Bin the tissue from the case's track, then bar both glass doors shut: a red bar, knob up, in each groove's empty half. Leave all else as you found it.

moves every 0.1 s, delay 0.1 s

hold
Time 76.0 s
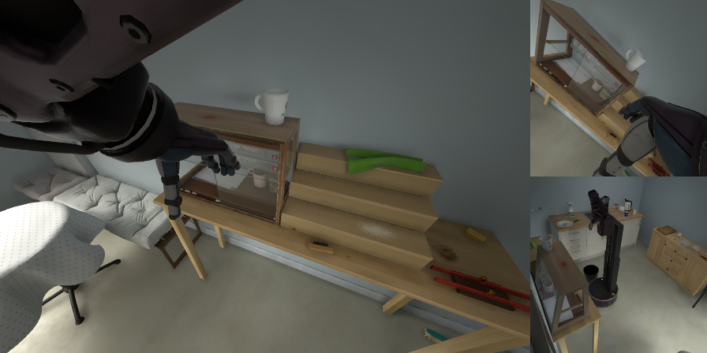C538 R476544297500600500537500593081t513490603i518589604m503590605r489590602l476588586e529487247 E522538

E495501
E484502
E477503
E481502
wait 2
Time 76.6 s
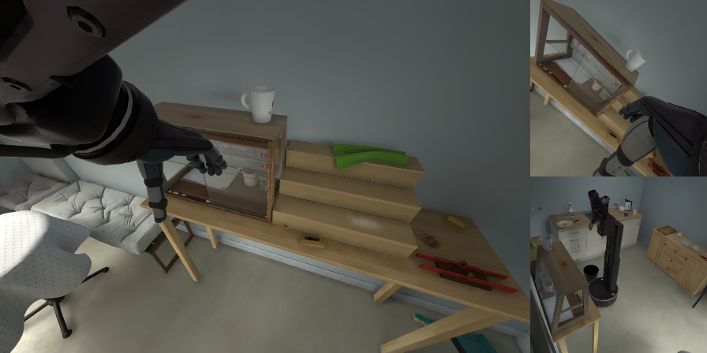C539 R471544296500600500531500595081t513490603i518589604m503590605r489590602l476588586e527487250 E518539

hold
hold
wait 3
R498501499499500502500
R494504496496499506500
R488507491491499512500e509502508
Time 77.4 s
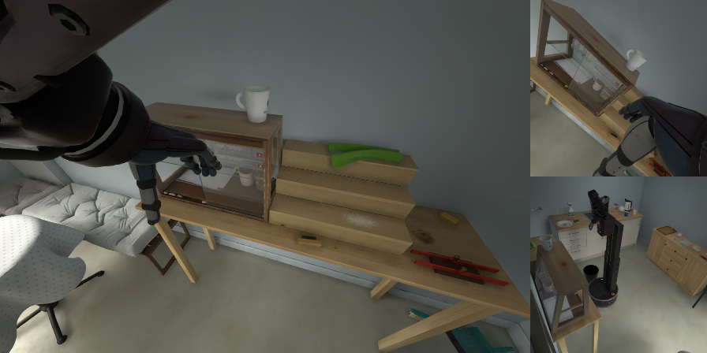C539 R470545295498600499529502596081t513490603i518589604m503590605r489590602l476588586e527487250 E517539

R482508485486499519500e514503511
R475506480481499526500e519505515
R470501474477500533500e524508520
R467492471472503539500e529511524
R467479470466507543500e533515527
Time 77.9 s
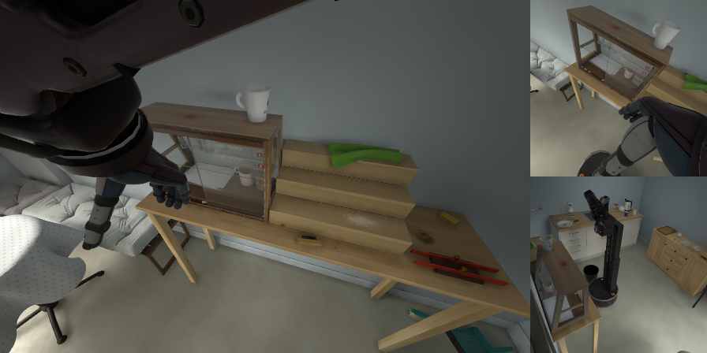C539 R456546284458586471519540590081t513490603i518589604m503590605r489590602l476588586e534489257 E517539

R469463474461510547500e536519529
R476448483457514550500e540525530
R488436499452519550500e542530530
R503430518447523549500e543536528
R519431539443527549500e544541526
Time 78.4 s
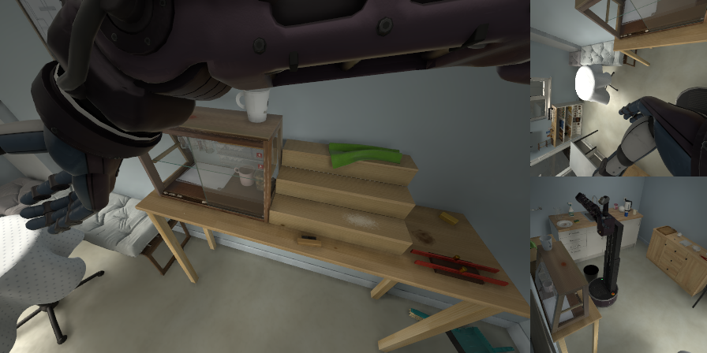C539 R443520276410495458477589539081t513490603i518589604m503590605r489590602l476588586e552499270 E517539

R536442559440530546500
R552462575439531542500
R564486583438532538500e540550515
R572513583438532534500e537551510
R575538575439532529500e535550504
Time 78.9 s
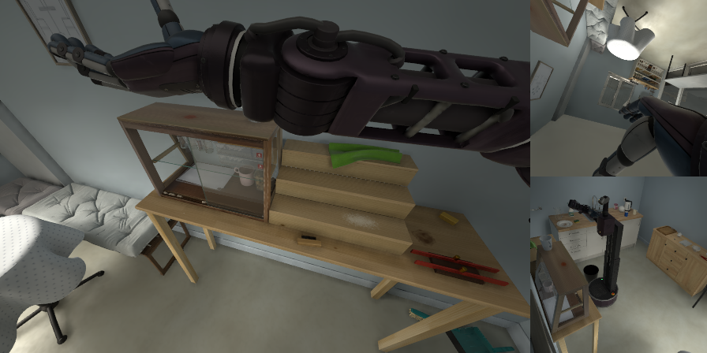C539 R468498312444434550419557484081t513490603i518589604m503590605r489590602l476588586e573520280 E517539

R574557562441530525500e530549500
R570570546443529522500e527544496
R564577529446527519500e523539493
R556576514452525516500e519536492
R547570503457523513500e516532492
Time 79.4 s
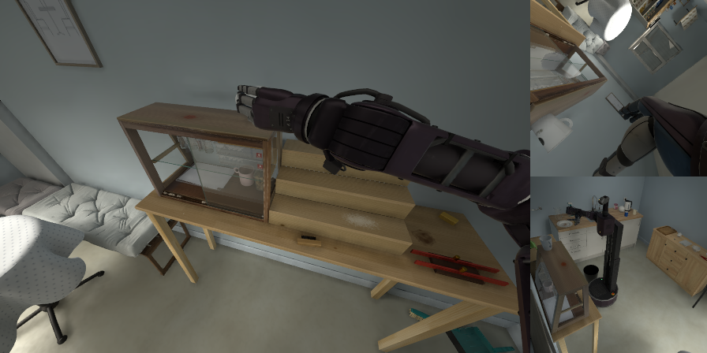C539 R506532339501504600400507501081t513490603i518589604m503590605r489590602l476588586e588543279 E517539

R538560494464519510500e513524491
R530549490471516507500e511517491
R522537489478512505500e508515493
R512522492486508502500
R505510496493504501500
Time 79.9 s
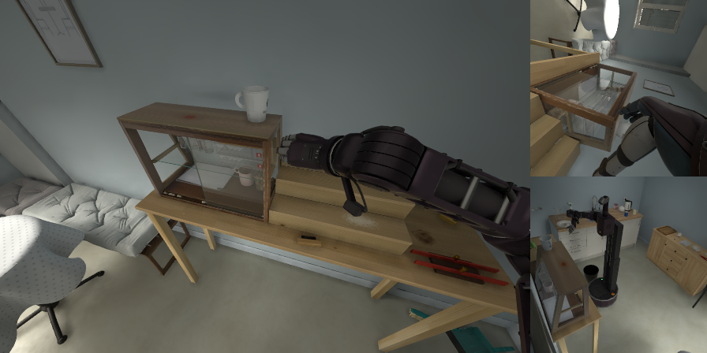C539 R523559335522554581404499527081t513490603i518589604m503590605r489590602l476588586e594556275 E517539

hold
R498500499
hold
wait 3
R497500499
hold
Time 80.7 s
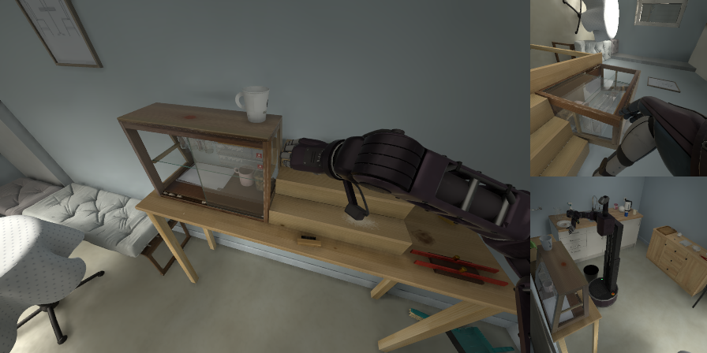C539 R524561335524557578404500529081t513490603i518589604m503590605r489590602l476588586e595557274 E517539

R497499499
hold
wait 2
E493501
E474504
E444508
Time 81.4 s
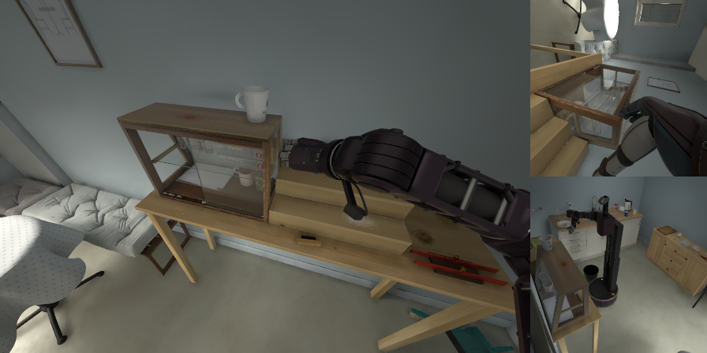C539 R523561335523557579404500529081t513490603i518589604m503590605r489590602l476588586e594557275 E516539

E412513
E383517
E362520
E349521
E347522
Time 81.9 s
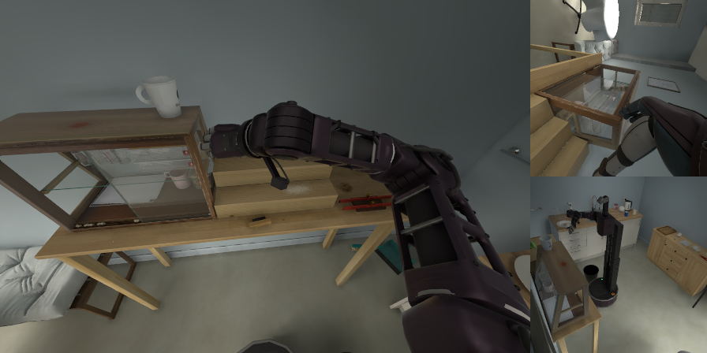C543 R472559334485557581402500482081t513490603i518589604m503590605r489590602l476588586e562555314 E489543

R499500498 E356521
E374518
E402514
E437509
hold
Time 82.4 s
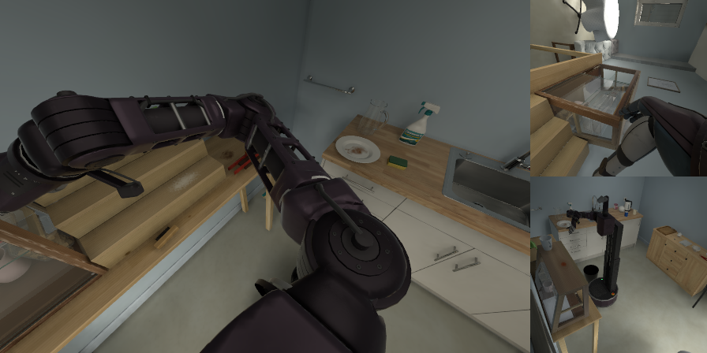C549 R407557288434557549440500420081t513490603i518589604m503590605r489590602l476588586e488553335 E447549

hold
hold
hold
hold
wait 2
E509499
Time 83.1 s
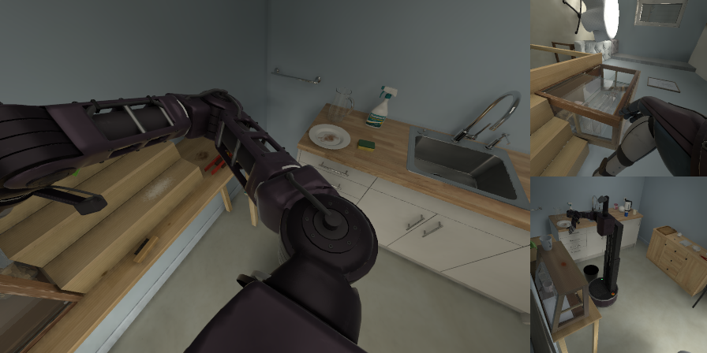C550 R401557278429557541449500414081t513490603i518589604m503590605r489590602l476588586e476553333 E440550

E531497
E564495
E597492
E622490
E637488
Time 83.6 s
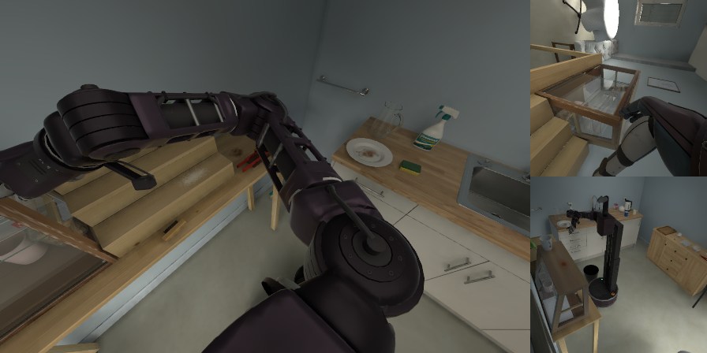C549 R419557304444557560427500432081t513490603i518589604m503590605r489590602l476588586e506553335 E457549

E638488
E626490
E602492
E568494
hold
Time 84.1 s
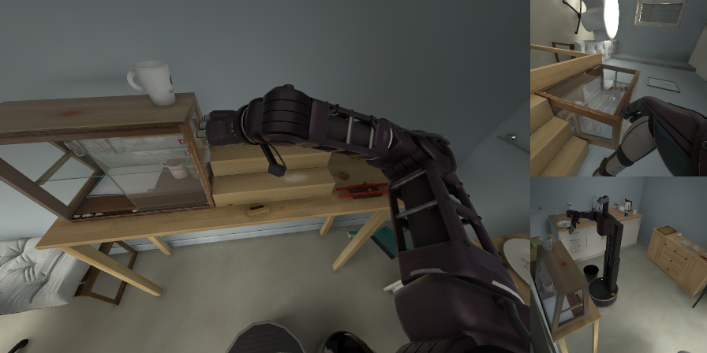C545 R483559337494557582400500492081t513490603i518589604m503590605r489590602l476588586e571554307 E495545

hold
hold
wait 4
R498501499
R498505499e500505500
R499510499e500511499
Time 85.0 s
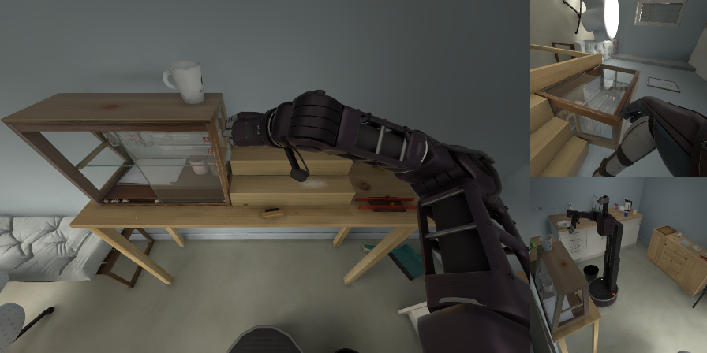C545 R492559338500557582400500501081t513490603i518589604m503590605r489590602l476588586e577554301 E500545

R499516499e500517500
R499520499e501520500
R498524499e501522500
R499524499e501523500
R499523499e500523500
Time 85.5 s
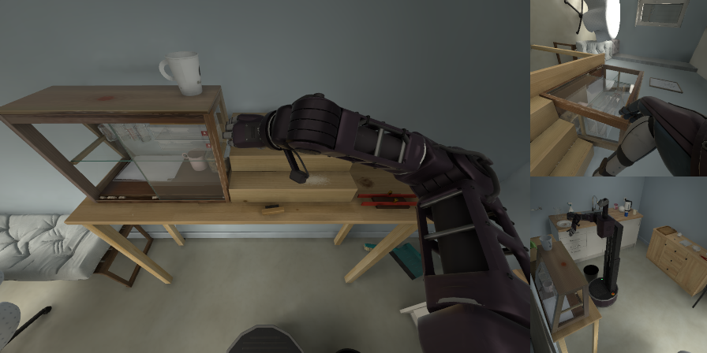C545 R492560338500557582400500500081t513490603i518589604m503590605r489590602l476588586e577555301 E500545

R499523499e500524500
R498523499e500524500
R498519499e500519501
R498519499e500520500
R499520498e500521500
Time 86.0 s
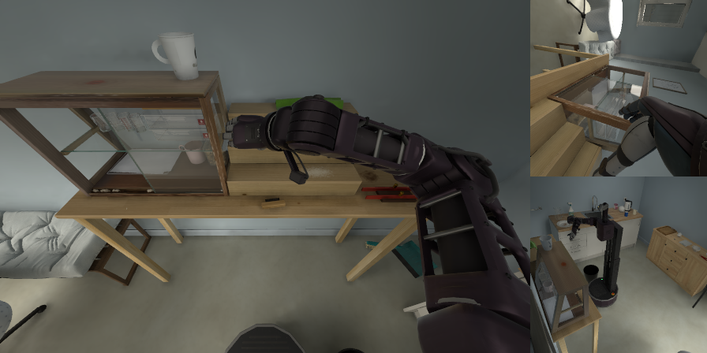C545 R492560338500557582400500501081t513490603i518589604m503590605r489590602l476588586e577555301 E500545

R499523499e501523500
R499524499e501524500
R499524499e500524500
R499522499e500523500
R499523499e500524500
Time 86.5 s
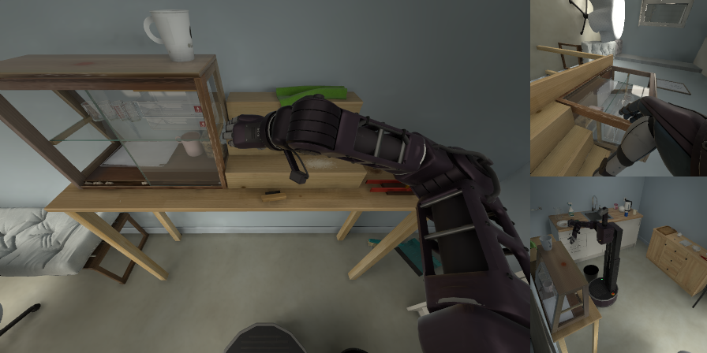C545 R492560338500557582400500501081t513490603i518589604m503590605r489590602l476588586e577555301 E500545

R498524499e500524500
R498523499e500523500
R499521499e500521500
R499522499e500523500
R499523499e500523500
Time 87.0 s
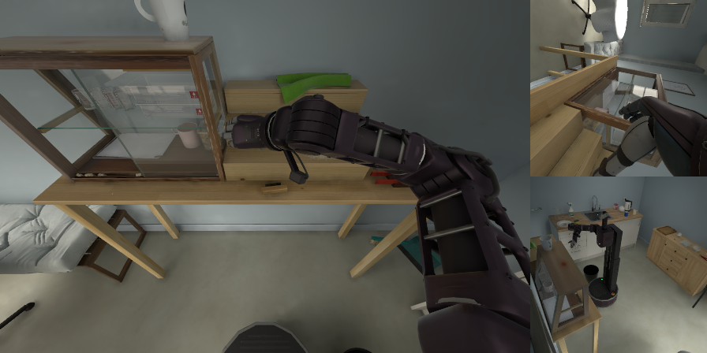C545 R492560338500557582400500501081t513490603i518589604m503590605r489590602l476588586e577555301 E500545

R499521499e500522500
R499516499e499519501
R499510499e499513501
R498505498e500506500
hold
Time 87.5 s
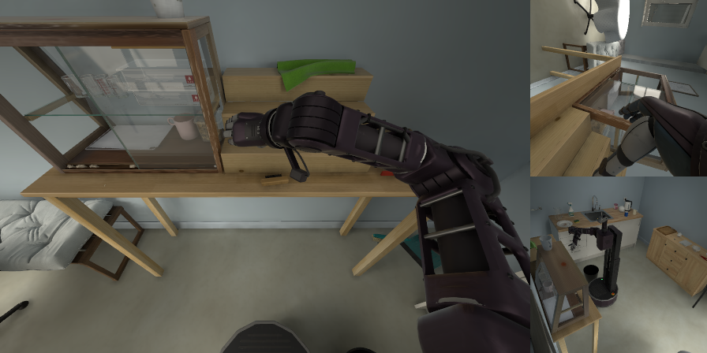C545 R492559338500557582400500501081t513490603i518589604m503590605r489590602l476588586e577555301 E500545

hold
R499501499
hold
hold
B500501500
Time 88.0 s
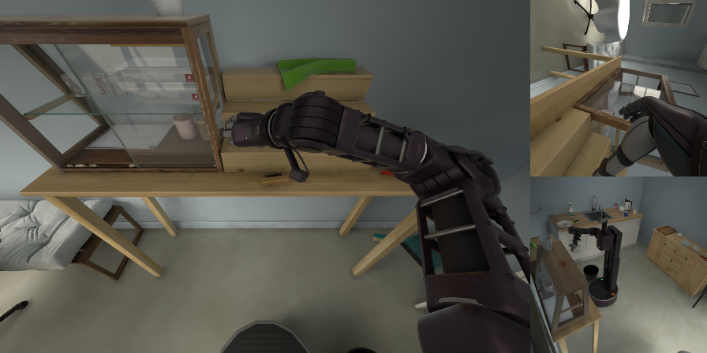C545 R492559338500557582400500501081t513490603i518589604m503590605r489590602l476588586e577555301 E500545

B501506501
B501515503
B502524505
B502531507
B503539508
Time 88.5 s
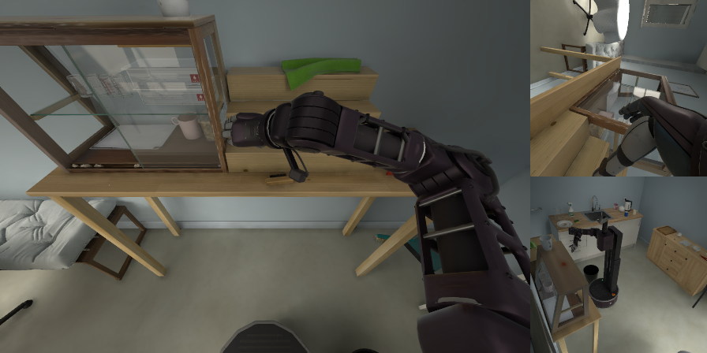C545 R491559338500557582400499500081t513490603i518589604m503590605r489590602l476588586e575555301 E500545

B503546509
B504553510
B504558512
B504563513
B504566513
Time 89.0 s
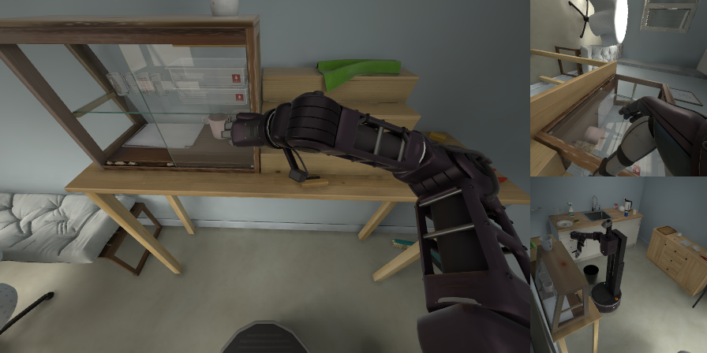C545 R492559338500557582400500500081t513490603i518589604m503590605r489590602l476588586e576555301 E500545

B505567513
B505569514
B505569514
B505569514
B504566514
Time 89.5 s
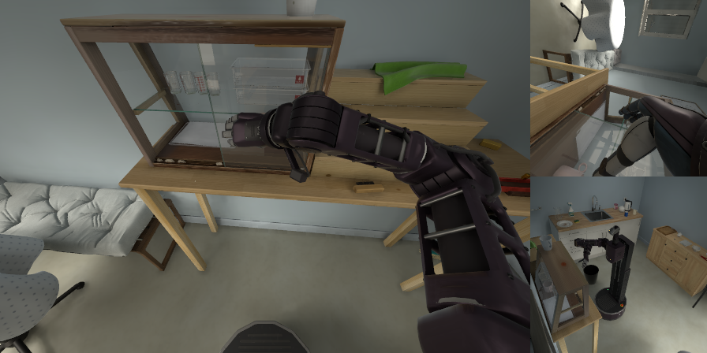C545 R492559338500557582400500501081t513490603i518589604m503590605r489590602l476588586e576555301 E500545

B504564513
B504559512
B504554511
B504549510
B503542509
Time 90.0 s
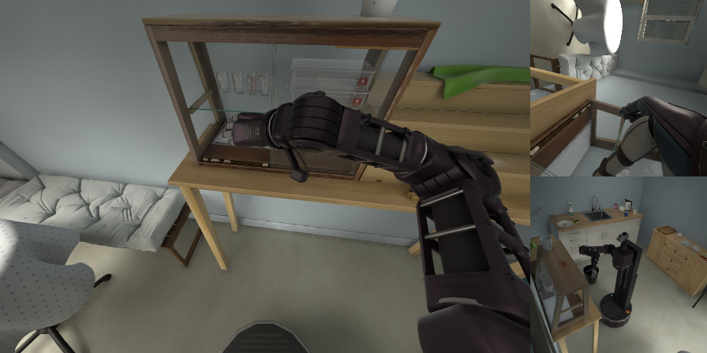C545 R492559338500557582400500501081t513490603i518589604m503590605r489590602l476588586e578555301 E500545

B502534507
B502527505
B502518503
B501509502
hold
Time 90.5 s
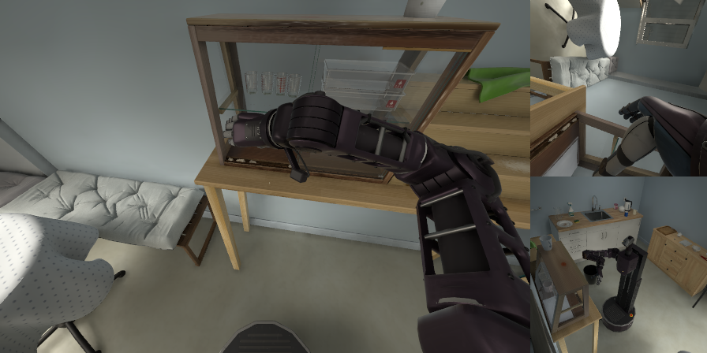C545 R492559338500557582400500501081t513490603i518589604m503590605r489590602l476588586e578555301 E500545

hold
hold
hold
hold
hold
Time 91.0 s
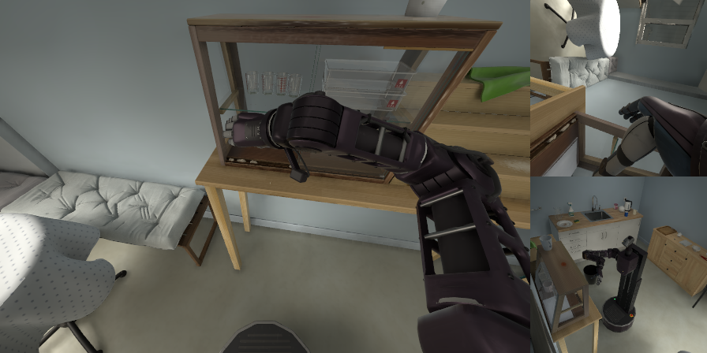C545 R492559338500557582400500501081t513490603i518589604m503590605r489590602l476588586e577555301 E500545

hold
hold
Rm500499500
Ri498500500m500487500r500493501l500499501
Ri497500500m500460488r500468497l501483506
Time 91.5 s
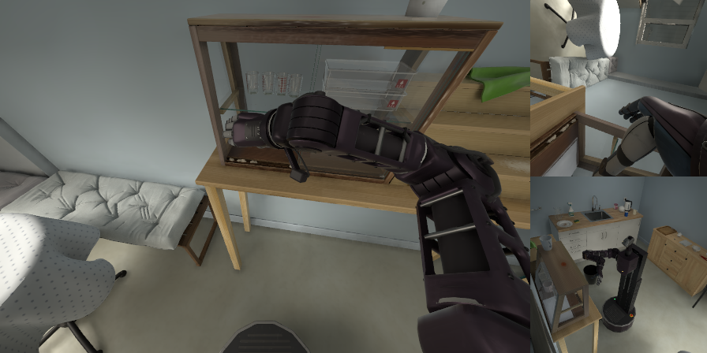C545 R492559338500557582400500501081t513490603i518589604m503590605r489590602l476588586e577555301 E500545

Ri496500500m501453471r501447476l505456499
Ri497500500m502464460r502455458l506447476
Rm502485469r501476461l504465460
Rr501495479
Rr500500491l500500485
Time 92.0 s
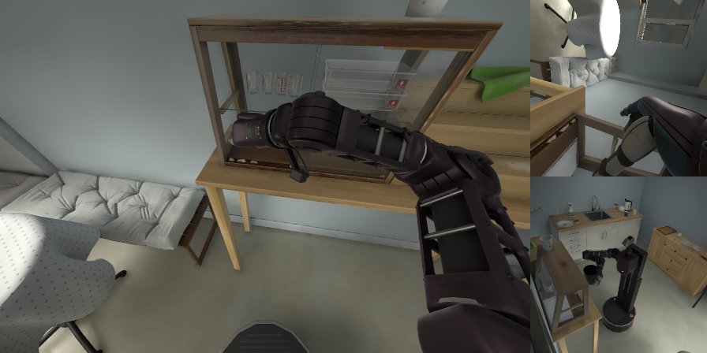C545 R492559338500557582400500501061t513490603i513589604m505537567r491534565l482532567e577555301 E500545

Rr500500496l501500498
R502505501499500500500t500508501i499492500r500501497l500500498
R507513505497501501500t500512496i500488495
R512520509496502502500t500512494i500488492
R513522510495503502500t500512488i500489487
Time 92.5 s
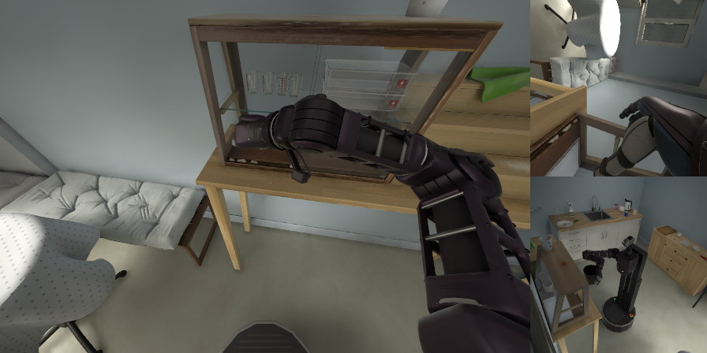C545 R494561339500559581400499501049t513497604i513580604m505537563r491534556l482533551e579557300 E500545

R513523510495503502500t500511490i500492492
R512522510495502502500t500509499i501492499m500500499r500500499l501500499
R513523510495502502500t500500498i500498498
R514523510495502502500t500505499i501495498
R513523510495503502500t501517494i502485493m500500497r500500498l500500498
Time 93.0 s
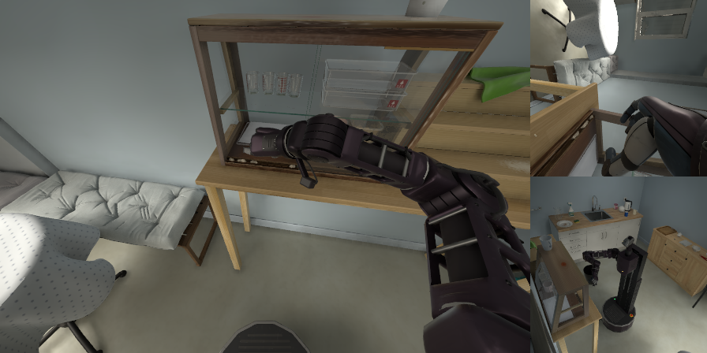C545 R501573344501566575400496505027t513511595i513566594m505537562r491534555l482533550e584564296 E500545

R513522510495503502500t500500498i500501500m500500501r500500501l500500501
R513522510495502501500t500495499m500500501r500500501l500500501
R513523510495502501500t500491500
R513523510495502502500
R514523510495503502500
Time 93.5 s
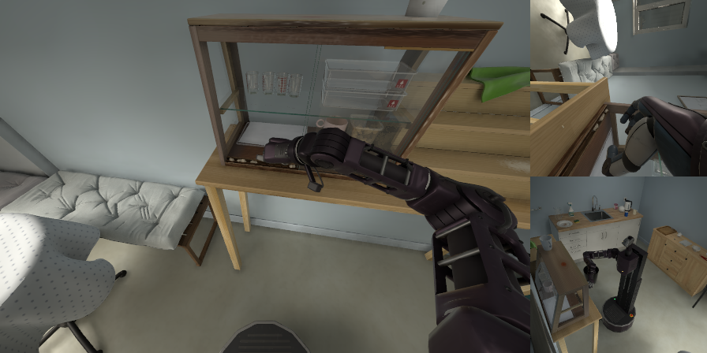C545 R508585349502572569401493510026t513513591i513566592m505537562r491534555l482533550e588569291 E500545

R514522510495503502500
R513522509495502502500
R513522510495502502500
R513522510495502502500
R510518508496502501500
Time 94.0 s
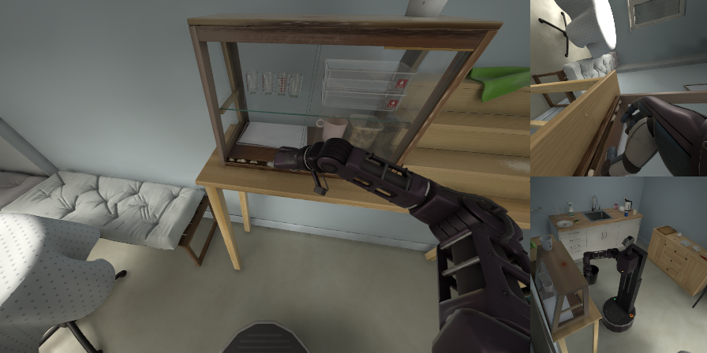C545 R515597354502578562402490515027t513512591i513566592m505537562r491534556l482533550e591574288 E500545

R505509503
hold
R499499499
hold
hold
hold
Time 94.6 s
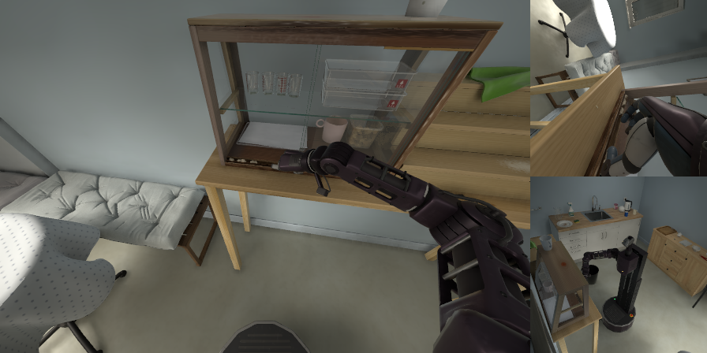C545 R518602357502581559402490517027t513512591i513566592m505537562r491534556l482533550e592575287 E500545

R496508505
R493516511
R492521514
R492520514
R493519512
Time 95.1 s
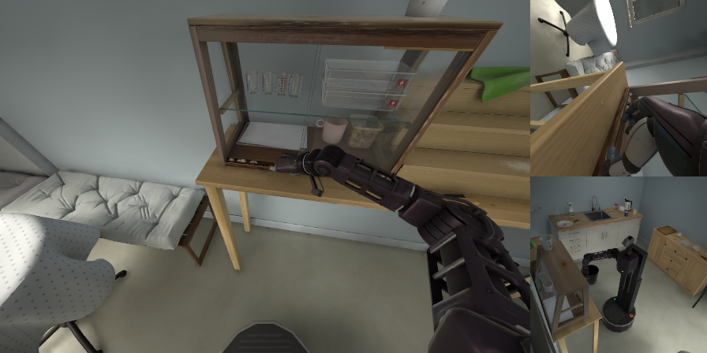C545 R516608361502581559402490517027t513512591i513566592m505537562r491534556l482533550e588577289 E500545

R494518509
R497515504
R499511501
R499507499
hold
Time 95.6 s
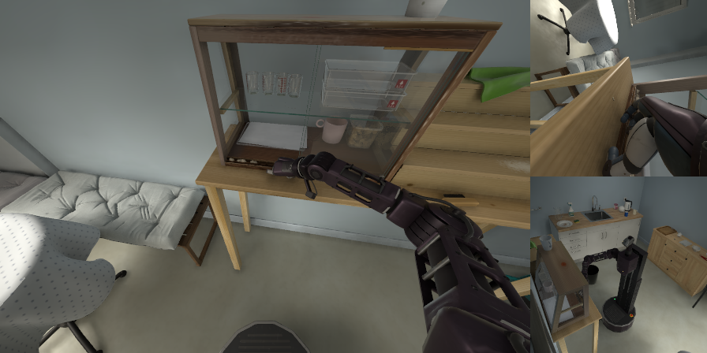C545 R515615365502580560402490517026t511513590i513566592m505537562r491534556l482533550e585581291 E500545

hold
hold
R500490504502501502500t504490506i499510508
R500475507504501504500t505483513i499514513
R501463509506501504500t503483512e506484502
R502464507505501504500t499492507e505485502
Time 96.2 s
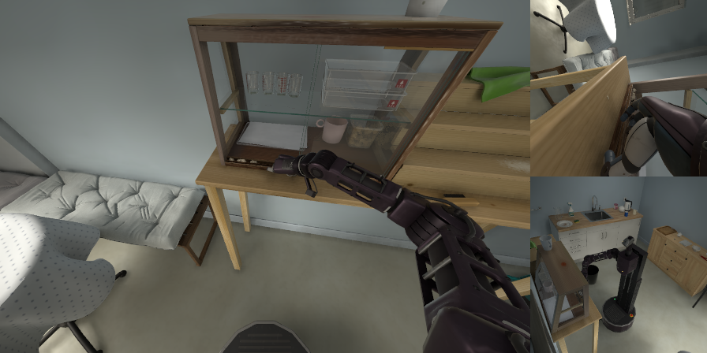C545 R515611366501579561402487517039t514505597i512576600m505537562r491534556l482533550e585580290 E500545

R505478509504501503500t496499502
R507495510
R506502508t499502500
hold
hold
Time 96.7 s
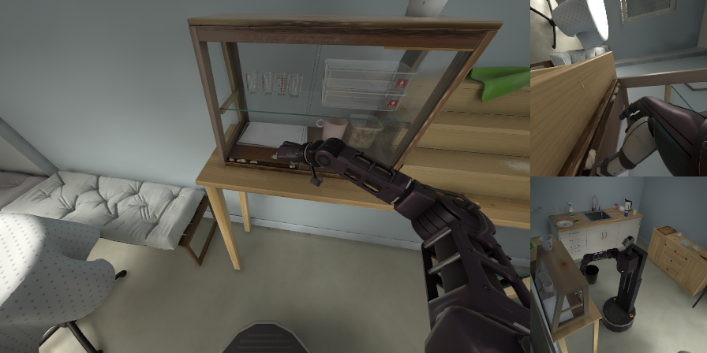C545 R518602371498576565403483518049t513498604i512580605m505537562r491534556l482533550e586576291 E500545

hold
R499503499
R499507500
R498509501
R496507501
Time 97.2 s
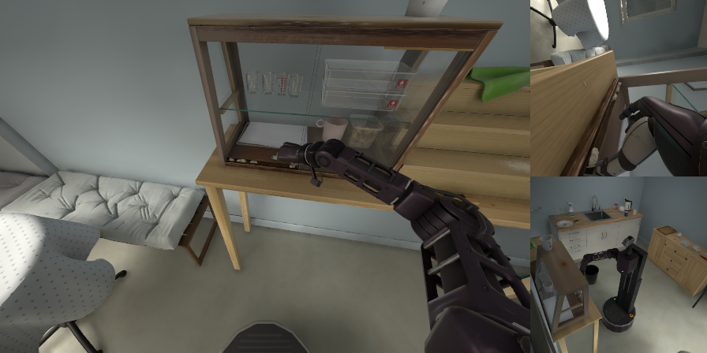C545 R518604371498576566403483518048t513498604i512580605m505537562r491534556l482533550e586577291 E500545

R492504500
R488502500
R487500501
R488496501
R493489499t502501500
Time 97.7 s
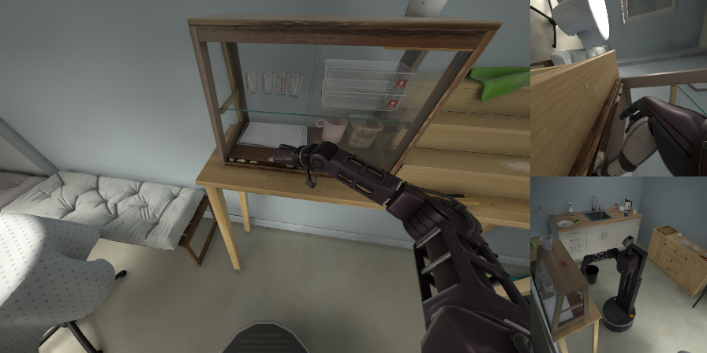C545 R514606372499576565403483518049t511497604i512580605m505537562r491534556l482533550e583578293 E500545

R498484497t502501500
R500487497
R500494498
Rt499500500
hold
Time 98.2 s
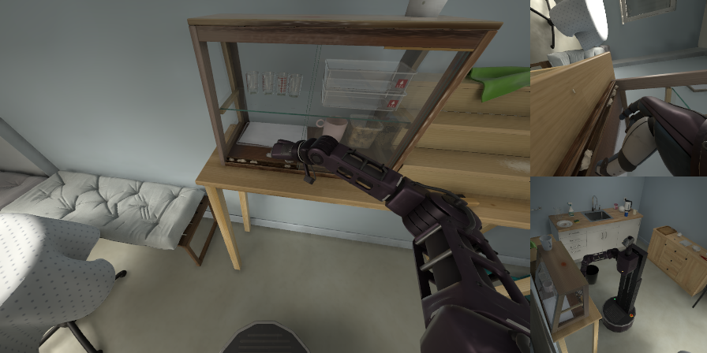C545 R513601372498576565403483518048t513498604i512580605m505537562r491534556l482533550e583577294 E500545

hold
hold
hold
R500499499
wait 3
R503502500500500497500t500504497i500493493
R508505500499500494500t501510490i501488487
